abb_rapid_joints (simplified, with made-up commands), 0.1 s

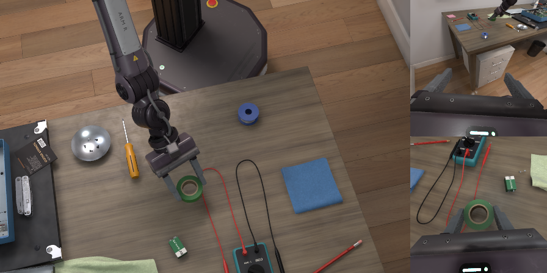R joints 23 76 -75 57 3 4 -74, 435 -709 821, 60 -27 -75, -41 -91 0, 59. L joints 7 69 -51 123 -20 8 -146, 345 64 959, 24 -85 -47, -97 -26 -3, 110. Torso joints 828. Camera 731 -1031 1969, -26 35 -90, 84 54 -4
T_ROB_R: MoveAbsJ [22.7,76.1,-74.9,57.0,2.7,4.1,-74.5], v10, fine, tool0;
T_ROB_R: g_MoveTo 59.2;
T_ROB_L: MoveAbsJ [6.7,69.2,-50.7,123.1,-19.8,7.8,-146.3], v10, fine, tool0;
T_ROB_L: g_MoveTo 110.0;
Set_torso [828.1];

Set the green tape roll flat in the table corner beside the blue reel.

T_ROB_R: MoveAbsJ [22.7,80.4,-74.3,69.8,1.7,-3.9,-74.8], v600, fine, tool0;
T_ROB_R: g_MoveTo 49.6;
T_ROB_L: MoveAbsJ [6.8,69.1,-50.7,123.1,-19.9,7.7,-146.3], v10, fine, tool0;
